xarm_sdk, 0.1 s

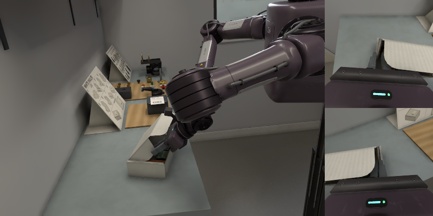R 503 -118 977, 79 -2 -61, -5 -100 -4, 2. L 506 84 979, 79 0 -62, 3 -100 4, 14. Base. Camera 267 874 1476, 23 -90 -38, -97 -21 -8
right.set_servo_cartesian([503.5, -117.9, 976.8, -176.7, -52.1, -5.7])
right.set_gripper_position(14)
left.set_servo_cartesian([505.7, 83.7, 978.7, 176.4, -51.7, 4.3])
left.set_gripper_position(107)
base.move(0.0, 0.0, 0.0)

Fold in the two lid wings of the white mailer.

right.set_servo_cartesian([504.4, -117.4, 977.3, -176.4, -52.4, -5.9])
right.set_gripper_position(0)
left.set_servo_cartesian([490.3, 83.8, 991.9, 176.5, -51.6, 3.8])
left.set_gripper_position(130)
